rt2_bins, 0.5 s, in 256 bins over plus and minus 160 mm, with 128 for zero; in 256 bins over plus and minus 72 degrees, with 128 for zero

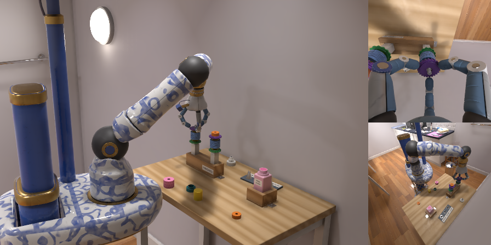R 469 291 162, 4 12 -99, 17 98 12, 42, tips 0 -31 133, 25 14 133, -24 13 133. Base. Camera -187 -1230 725, 35 88 -31, 93 -37 0

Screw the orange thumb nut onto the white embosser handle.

0 128 120 149 129 126 132 155 128 126 131 132 131 131 124 131 131 128 128 128
